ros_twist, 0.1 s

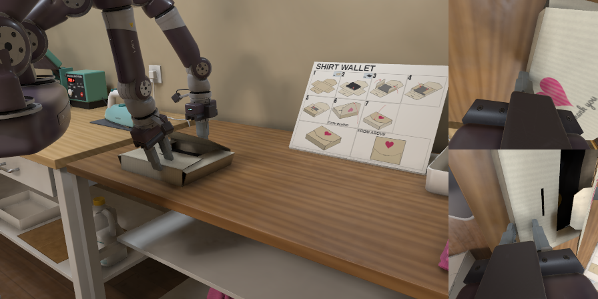R 361 97 52, 25 23 -94, 76 55 34, 37. L 509 235 55, 1 0 -100, -83 -56 -1, 0. Base. Camera 235 -951 397, 26 92 -29, 96 -29 -4

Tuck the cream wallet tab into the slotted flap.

right_twist: {linear: {x: -0.006, y: -0.004, z: -0.001}, angular: {x: 0.00, y: 0.00, z: 0.00}}
right_gripper: {position: 0.036}
left_twist: {linear: {x: 0.093, y: 0.063, z: -0.003}, angular: {x: -0.11, y: 0.16, z: -0.04}}
left_gripper: {position: 0.000}
cmd_vel: {linear: {x: 0.000, y: 0.000}, angular: {z: 0.00}}
